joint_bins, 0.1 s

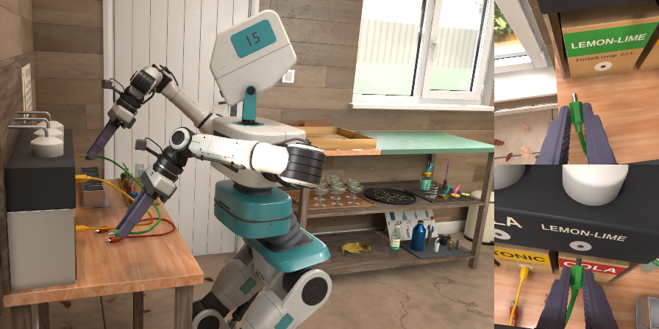R joints 133 25 -105 101 -85 81 -102, 528 -95 230, 56 -6 -83, -10 -100 0, 17. L joints 122 62 -110 123 -100 69 -122, 508 243 117, 56 -8 -83, -9 -100 3, 17. Torso joints 200. Base. Camera 734 1327 551, -44 -87 -23, -90 44 6

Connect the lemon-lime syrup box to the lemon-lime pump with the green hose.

128 128 128 127 128 128 128 1 120 115 126 125 118 126 141 1 128 128 128 128
